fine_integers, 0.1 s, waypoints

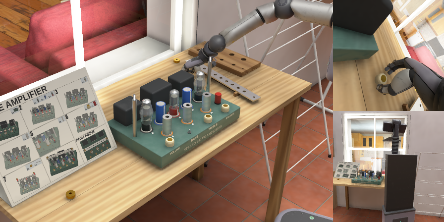R 661 -90 29, 0 0 -100, 99 17 0, 39, tips 13 13 104, 20 65 105, 5 65 105, -8 34 55. Base. Camera 37 1685 1080, 32 -78 -54, -92 -39 2
66140,-8963,2877,-20205,-24014,1,3896,1251,1348,10426,1993,6520,10535,496,6488,10526,-842,3378,5542,0,0,0

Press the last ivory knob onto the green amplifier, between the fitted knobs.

66201,-8948,1664,-20151,-24114,51,3103,1251,1748,10426,1993,6020,10535,496,5988,10526,-839,3382,5464,-57,-21,-10
